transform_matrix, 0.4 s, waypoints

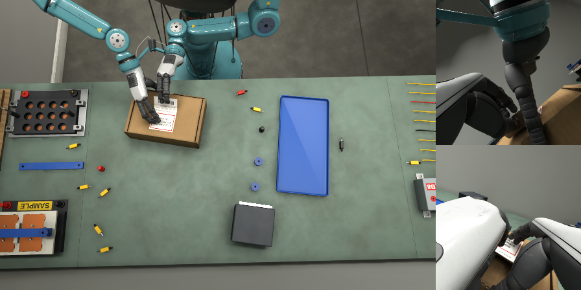R 486 27 83, 8 50 -86, 95 21 21, 96, tips 15 -12 123, 21 106 124, 4 107 125. L 470 47 108, 81 13 -57, -57 -9 -82, 9, tips 15 -34 124, 21 -58 125, 3 -59 125. Base. Camera 791 307 1007, -24 -6 -97, -26 96 0
right matrix: -0.286 0.954 0.085 0.486 0.842 0.208 0.498 0.027 0.457 0.214 -0.863 0.083; gripper: 0.096; thumb: 0.015 -0.012 0.123; index: 0.021 0.106 0.124; middle: 0.004 0.107 0.125
left matrix: 0.158 -0.567 0.808 0.470 -0.987 -0.091 0.129 0.047 0.000 -0.819 -0.574 0.108; gripper: 0.009; thumb: 0.015 -0.034 0.124; index: 0.021 -0.058 0.125; middle: 0.003 -0.059 0.125
base: 0.000 0.000 0.000

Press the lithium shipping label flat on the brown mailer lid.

right matrix: -0.281 0.957 0.071 0.486 0.843 0.211 0.495 0.025 0.458 0.199 -0.866 0.080; thumb: 0.016 -0.013 0.123; index: 0.021 0.106 0.125; middle: 0.003 0.106 0.126
left matrix: 0.158 -0.568 0.808 0.470 -0.987 -0.091 0.129 0.047 0.000 -0.818 -0.575 0.111; gripper: 0.027; thumb: 0.016 -0.022 0.124; index: 0.021 -0.063 0.125; middle: 0.003 -0.063 0.125
